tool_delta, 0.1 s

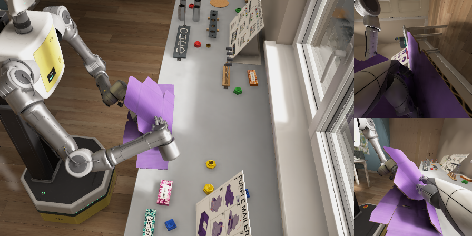R -98 1213 957, -47 84 27, 20 -20 96, 38, tips 31 106 99, 29 155 104, 5 165 110, -19 157 105. L -97 1262 1107, 86 51 -8, 2 12 99, 99, tips 9 6 133, 24 -105 137, 6 -113 135, -11 -113 131. Base. Camera 2056, 1 74 67, 100 -2 0

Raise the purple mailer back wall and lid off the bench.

R508495513504509501501t500499501i500500500m500500500r500500500 L504503505499493501497t500499501i503504501m500500500 B500500500
